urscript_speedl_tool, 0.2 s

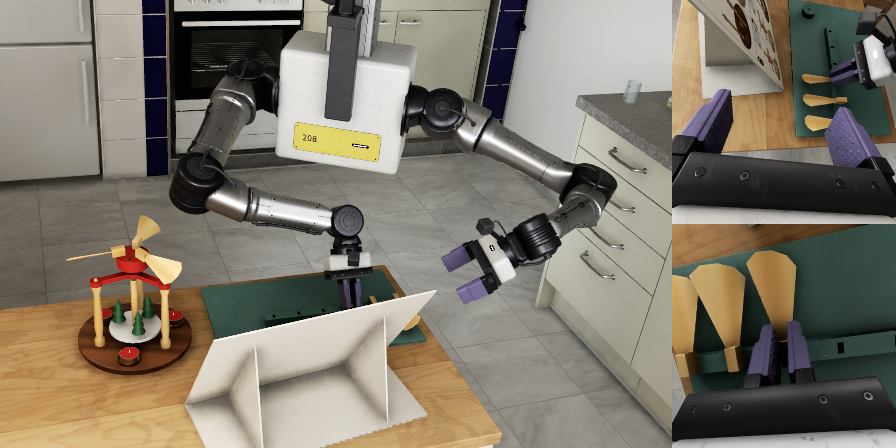R 123 1047 1500, 17 85 -51, -95 0 -31, 11. L 317 889 1378, -83 55 -12, -17 -5 98, 94. Base. Camera 1101, 4 50 87, 100 -9 0

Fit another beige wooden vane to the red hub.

speedl(in_tool([0.066, 0.000, -0.107, 0.00, 0.00, 0.00]), a=5) # right
rq_move(239) # right
speedl(in_tool([0.000, 0.000, 0.000, 0.00, 0.00, 0.00]), a=5) # left
rq_move(0) # left
set_base([0.000, 0.000, 0.00])
